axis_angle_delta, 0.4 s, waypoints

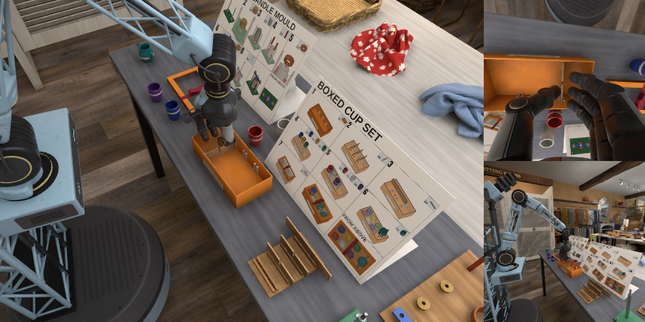R 574 -53 94, -2 10 -99, -23 97 11, 11, tips 0 -18 175, 30 16 178, 0 16 178, -30 16 178. Base. Camera 415 -714 863, 20 57 -80, 94 -33 0

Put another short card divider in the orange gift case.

position: 0.5 -9.4 7.4; rotation: -0.07 -0.61 -0.79 26.5; thumb: 0.0 0.0 0.0; index: 0.0 0.0 0.0; middle: 0.0 0.0 0.0; ring: 0.0 0.0 0.0
